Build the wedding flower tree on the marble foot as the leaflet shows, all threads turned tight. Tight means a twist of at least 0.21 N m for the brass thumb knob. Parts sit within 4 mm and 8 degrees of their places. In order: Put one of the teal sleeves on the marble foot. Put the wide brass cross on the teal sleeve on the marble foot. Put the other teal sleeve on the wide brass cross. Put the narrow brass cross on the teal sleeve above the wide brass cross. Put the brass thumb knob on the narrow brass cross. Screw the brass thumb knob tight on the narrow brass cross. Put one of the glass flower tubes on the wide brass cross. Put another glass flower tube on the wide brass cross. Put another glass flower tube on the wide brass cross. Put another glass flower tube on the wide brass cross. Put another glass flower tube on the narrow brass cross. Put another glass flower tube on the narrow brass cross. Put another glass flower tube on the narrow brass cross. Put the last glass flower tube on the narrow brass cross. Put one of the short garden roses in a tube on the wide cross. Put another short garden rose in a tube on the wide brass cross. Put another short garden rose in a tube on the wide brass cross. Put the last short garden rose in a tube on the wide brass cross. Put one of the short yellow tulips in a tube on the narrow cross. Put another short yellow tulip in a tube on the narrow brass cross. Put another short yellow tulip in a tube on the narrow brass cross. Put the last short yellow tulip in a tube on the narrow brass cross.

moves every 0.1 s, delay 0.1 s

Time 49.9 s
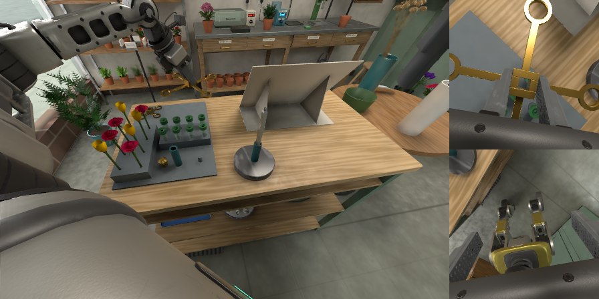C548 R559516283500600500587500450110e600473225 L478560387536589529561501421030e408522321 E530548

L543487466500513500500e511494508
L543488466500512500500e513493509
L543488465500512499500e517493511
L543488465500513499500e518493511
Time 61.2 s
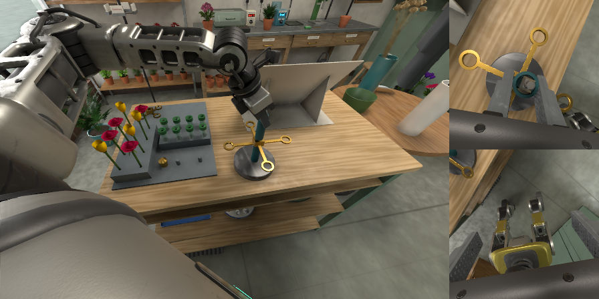C548 R559515283500600500587500450110e600473225 L530570344547587519537500407025e432520334 E530548

hold
hold
L500501500500500501525
hold
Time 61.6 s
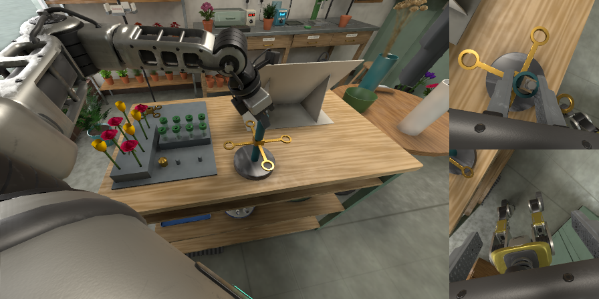C548 R559515283500600500587500450110e600473225 L530570344546587519537500407046e433520334 E530548

hold
hold
L499498499
L495489498
L488480497500499499500
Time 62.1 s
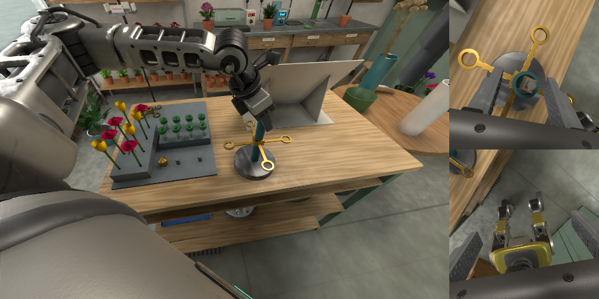C548 R559515283500600500587500450110e600473225 L530570344546587519537501407050e433520334 E530548

L475475501500496499500
L464477507500493500500
L457489518500489500500
L454504527499486500500
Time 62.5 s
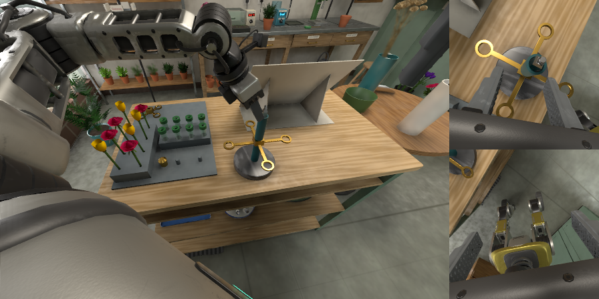C548 R559515283500600500587500450110e600473225 L518560346545586522544501410050e420518328 E530548

L453513532499484501500
L453514532500484501500e470507480
L453515532500484500500e474506480
L453514532500484500500
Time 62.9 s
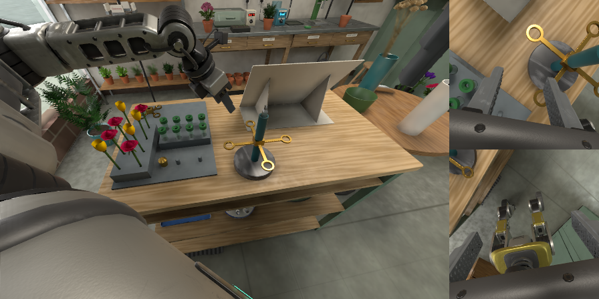C548 R558515283500600500587500450110e600473225 L498565359539587531563500422050e407522319 E530548

L453515532500483500500
L453514532501483500500
L453514532501484501500
L453514532500484501500
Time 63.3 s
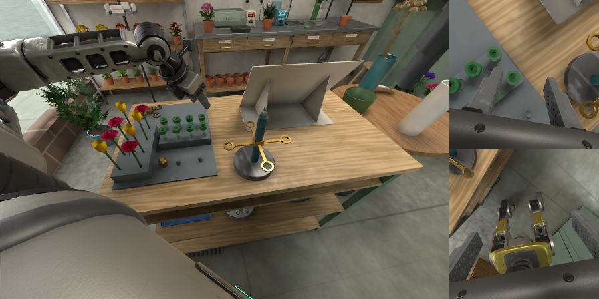C548 R559516283500600500586500450110e600473225 L478571372530586540580500440050e399525312 E530548

L454514532500484500500
L453514531500484500500
L453514531500484500500
L453514531500484500500
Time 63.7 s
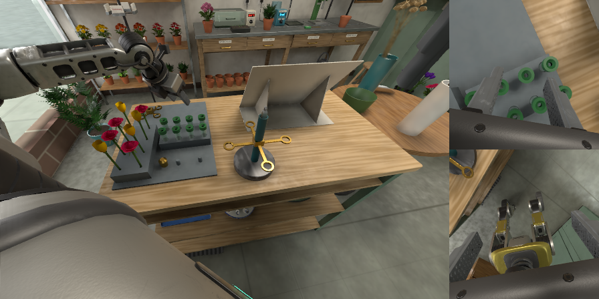C548 R559516283500600500587500450110e600473225 L458578386520587546592500460050e397527309 E530548

L453515531501483500500
L453514531501483500500
L453514530500484501500
L453514530500484501500
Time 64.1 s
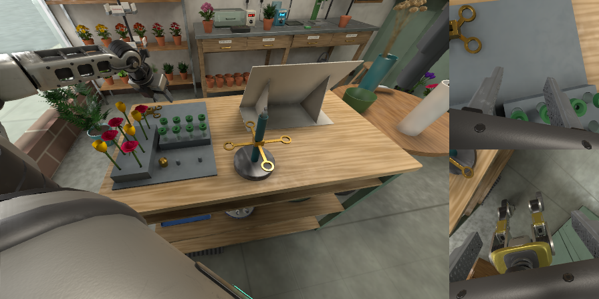C548 R559516283500600500587500450110e600473225 L438584400508587549599500484050e398528311 E530548

Re499500500 L453515530500484500500e512499513
L455517530501484500500
L459521528501486500500
L465529522500488500500
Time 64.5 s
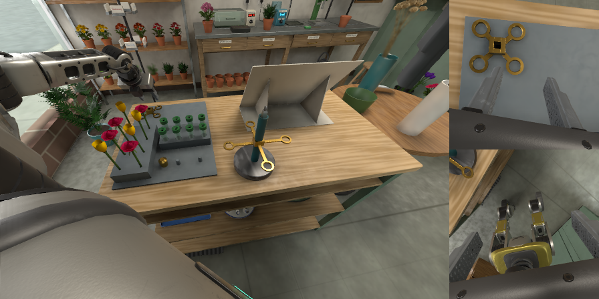C548 R559515283500600500587500450110e600473225 L418590412497587550600500507050e404528317 E530548

L478528515500492501500
L490524507
L498514502501499500500
hold
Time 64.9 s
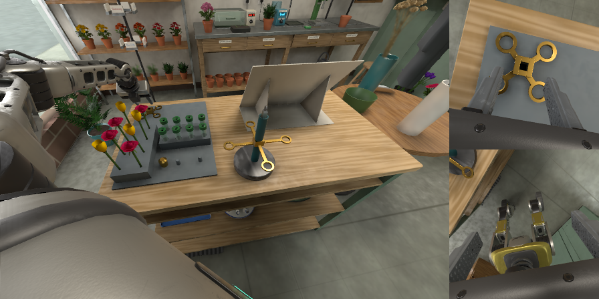C548 R559515283500600500587500450110e600473225 L409602417491587549599500517050e409532322 E530548

L500501500500500500500
L500500500
hold
hold
